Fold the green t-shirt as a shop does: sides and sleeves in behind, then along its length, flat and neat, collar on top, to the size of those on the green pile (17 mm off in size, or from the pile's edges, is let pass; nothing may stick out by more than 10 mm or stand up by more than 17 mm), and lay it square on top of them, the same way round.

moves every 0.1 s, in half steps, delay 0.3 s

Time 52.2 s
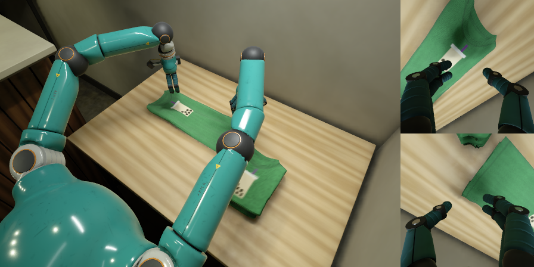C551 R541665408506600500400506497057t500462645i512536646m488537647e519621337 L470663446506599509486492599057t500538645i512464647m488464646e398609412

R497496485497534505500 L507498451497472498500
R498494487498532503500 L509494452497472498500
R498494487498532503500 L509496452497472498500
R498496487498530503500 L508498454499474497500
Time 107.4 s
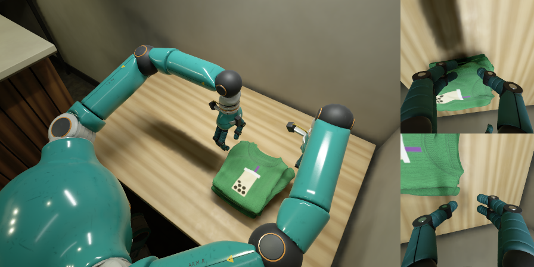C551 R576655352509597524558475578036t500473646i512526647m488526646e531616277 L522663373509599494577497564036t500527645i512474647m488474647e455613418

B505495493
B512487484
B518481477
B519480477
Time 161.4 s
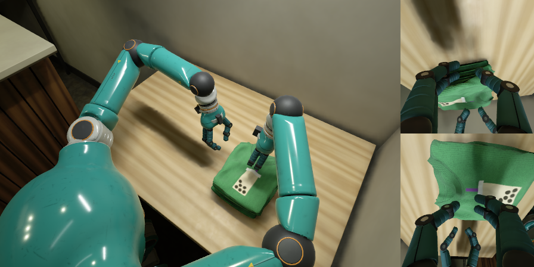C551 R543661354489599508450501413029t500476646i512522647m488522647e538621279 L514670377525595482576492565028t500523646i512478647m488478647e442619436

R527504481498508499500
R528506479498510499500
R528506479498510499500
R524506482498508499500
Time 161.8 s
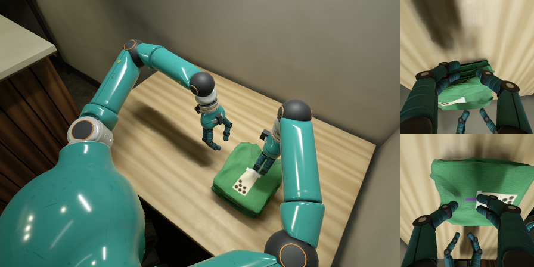C551 R548662351490599507446500416034t500474646i512525647m488525647e539622276 L514670377525595482576492565028t500523646i512478647m488478647e442619436

R520508486498506499500
R516506488498506499500
R512504491498506499500
R507502495
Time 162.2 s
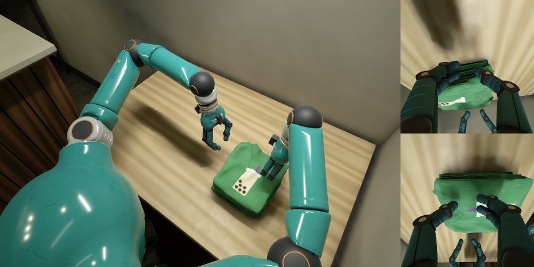C551 R553663347491599507440500420034t500474646i512525647m488525647e540623273 L514670377525595482576492565028t500523646i512478647m488478647e442619436

hold
hold
hold
R500504500
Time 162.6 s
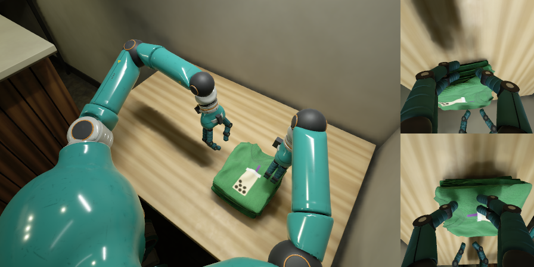C551 R556664345491599506438499422034t500474646i512525647m488525647e540623272 L514670377525595482576492565028t500523646i512478647m488478647e442619436

R501506498500502500500
R502510497499504497500
R502512497499506497500
R502514497501508498500e501498489
R502516497501508498500
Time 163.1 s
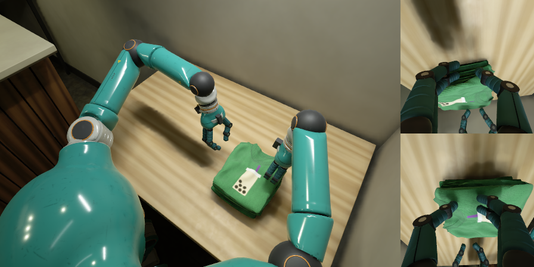C551 R556665345492599506437500422034t500474646i512525647m488525647e541624272 L514670377525595482576492565028t500523646i512478647m488478647e442619436

R502514497501508498500
R502516497499506497500
R501514498499506497500
R498512499501506498500
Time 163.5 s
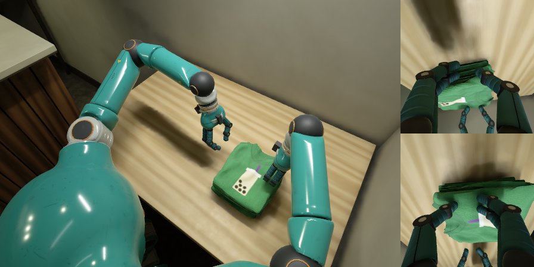C551 R556668344494600506433501426034t500474646i512525647m488525647e541624270 L514670377525595482576492565028t500523646i512478647m488478647e442619436

R498510499501506498500
R500508500
R499506502
hold
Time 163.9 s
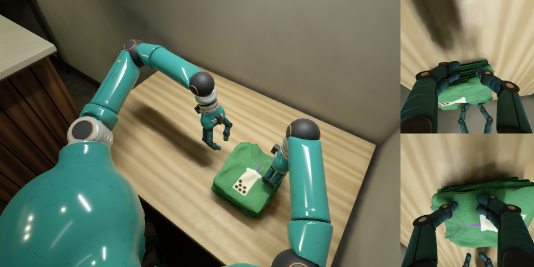C551 R556670344496600507430502429034t500474646i512525647m488525647e541625268 L514670377525595482576492565028t500523646i512478647m488478647e442619436

R499502502
hold
R499498502
R497492501t500499500i500501500
R500486500
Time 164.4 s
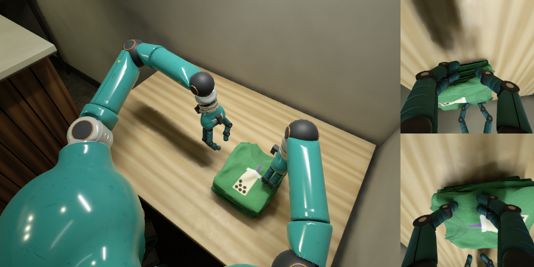C551 R556671344496600507429502430033t500474645i512525647m488525647e541625268 L514670377525595482576492565028t500523646i512478647m488478647e442619436

R500480500
R501476498
R501474498
R502474497500498500500t500501500
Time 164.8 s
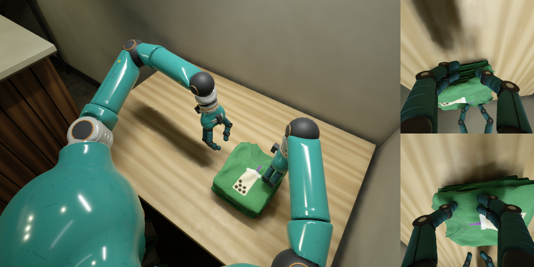C551 R556669344496600507429502430034t500473645i512525647m488525647e541625268 L514670377525595482576492565028t500523646i512478647m488478647e442619436

R500474496500496500500
R501476494500496500500
R501480494500494500500
R501484494
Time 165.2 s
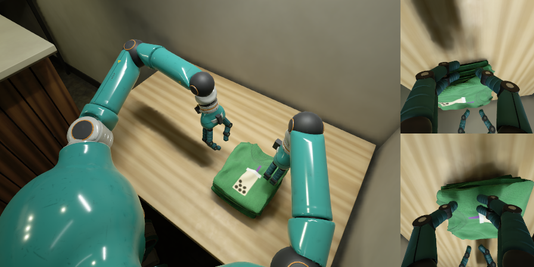C551 R556663343496600507430502429034t500474645i512525647m488525647e541622269 L514670377525595482576492565028t500523646i512478647m488478647e442619436

R500488496498496499500
hold
R500498500500500500500
hold
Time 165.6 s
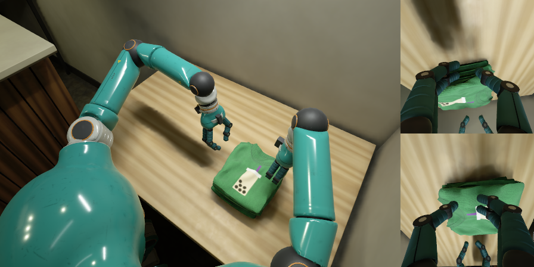C551 R556659342496600507432502427034t500474645i512525647m488525647e540621268 L514670377525595482576492565028t500523646i512478647m488478647e442619436

hold
R498498499t500496500i500504500m500504500 L497496501t500504500i500496500m500496500
R498494499t500487500i500512500m500513500 L496492502502500501500t500512500i500488500m500488500
R498490499499500497500t500479500i500520500m500520500 L495488502503498502500t500520500i500480500m500480500
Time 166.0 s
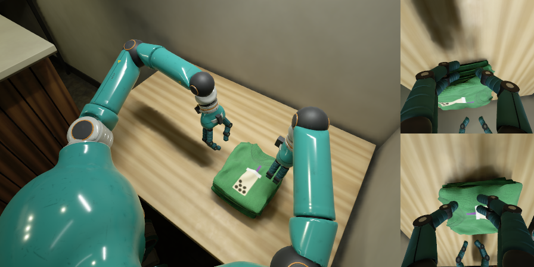C551 R556659342496600507432502426034t500474645i512525647m488525647e540620268 L514670377525595482576492565028t500523646i512478647m488478647e442619436

R496488500t500475500i500525500m500525500 L493486501503498502500t500525500i500475500m500475500
R494488499t500475500i500527500m500527500 L490484501503500502500t500526500i500473500m500473500
R494486499t500472500i500525500m500525500e495484497 L489482503505500503500t500524500i500472499m500475500
R494484499499500497500t500478500i500518500m500518500e496486500 L489480503505500503500t500526499i500479500m500474499
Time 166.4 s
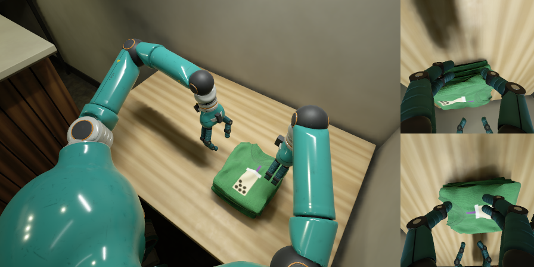C551 R556657342497600506432503426063t500459646i512540647m488539647e540620268 L513668378525596484575492565056t500538646i512464647m488464647e442618436

R494482499t500486499i500513499m500513499e496488500 L487476502505500503500t500517499i500486499
R491482500499500497500t500495499i500507499m500507499 L485476503508498502500i500491499e493480496
R492480498499500497500 L485478503508498502500m500498500
R489482499499500497500 L483476502505500503500t500501500
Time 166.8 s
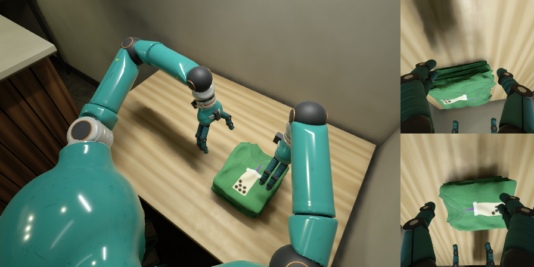C551 R555654341499600506433503426124t500427646i512569647m488569647e539617268 L511664378523596487576491565121t500570646i512433647m488431647e442616435

R489484499499500497500m500501500 L481478501505500503500i500499500
R487482499 L480478503506500501500
R487480499499500497500 L478478502506500501500
R487480499 L477478501506500501500
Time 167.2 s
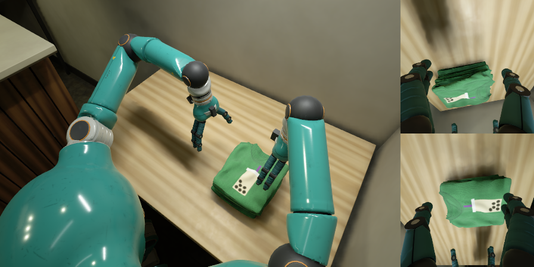C551 R553651341500600506432504426126t500425645i512574646m488573647e538615268 L508659379522597491575489565126t500575645i512426646m488426646e441613434

R487482499499500497500 L475480500506502501500
R484484500 L476478498504502500500
R482484499498500499500 L474480497504502500500
R482484499498500499500 L472480496506502501500
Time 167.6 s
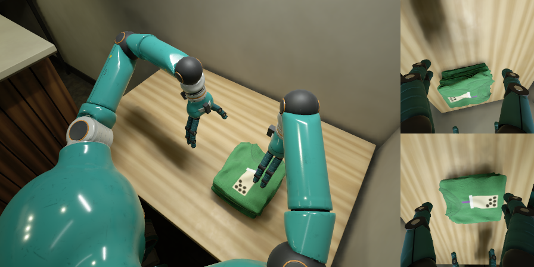C551 R550646341502600505433505426126t500424645i512574646m488574646e537612268 L502654379521598496576486564126t500575646i512426646m488426647e439610434

R481484501499500497500e491478500 L472482496506502501500
R481486501499500497500e489474496 L472482496504502500500
R481486501e489476499 L472484496504502500500
R481488501498500499500 L473486494504502500500
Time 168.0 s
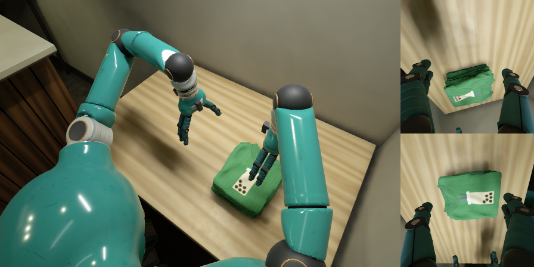C551 R546642341504600504433506426126t500424645i512574646m488574646e537610269 L497650379520598500577484562126t500575646i512426646m488426647e436608434

R481488501 L473486494504502500500
R483490502501500498500 L473488494503504499500
R483490502501500498500 L476490493503504499500
R484492500 L478490494
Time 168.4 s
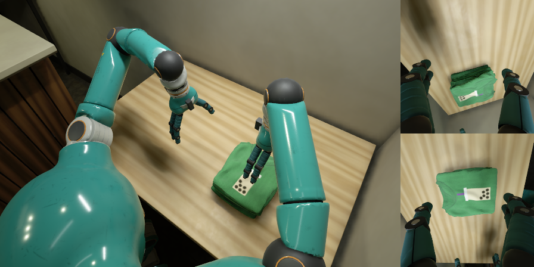C551 R542640341505600503433506426126t500424645i512574646m488574646e534606268 L491646378521598503578482560126t500575646i512426646m488426647e434606433

R484492500498500499500 L480490495503502499500
R487494499 L481494494
R488494500 L482496495502502501500
R490496501 L486496497
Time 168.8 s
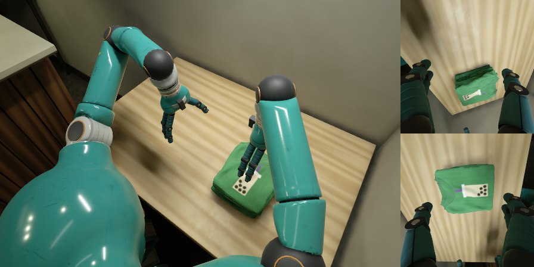C551 R539638341506600504433507426126t500424645i512574646m488574646e534604269 L486644376522598505579480558126t500575646i512426646m488426647e432605433

R492496502 L490496497500502500500
L494498499
hold
L500500500
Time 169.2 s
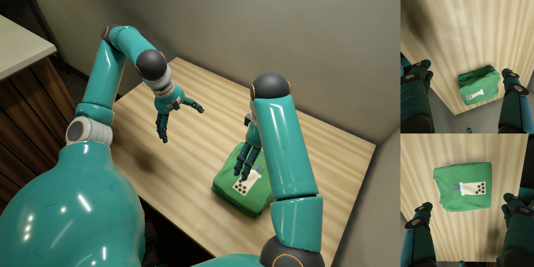C551 R536637341507600503433507426126t500424645i512574646m488574646e533603269 L482643376522597506579479557126t500575646i512426646m488426647e430604433

hold
hold
hold
hold
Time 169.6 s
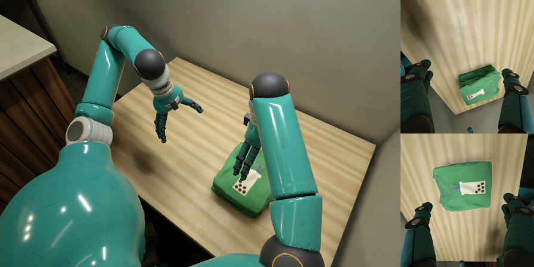C551 R536636341507600503433507426126t500424645i512574646m488574646e533603269 L482643375522597505580479557126t500575646i512426646m488426647e430604433

hold
hold
hold
hold
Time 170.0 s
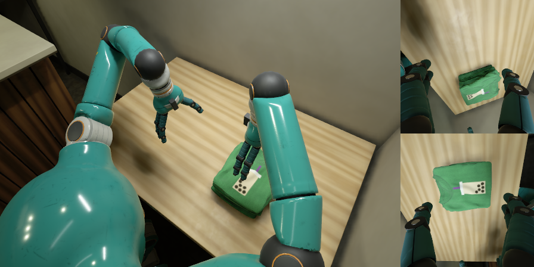C551 R536636341507600503433507426126t500424645i512574646m488574646e533603269 L482643375522597505580479557126t500575646i512426646m488426647e430604433

done
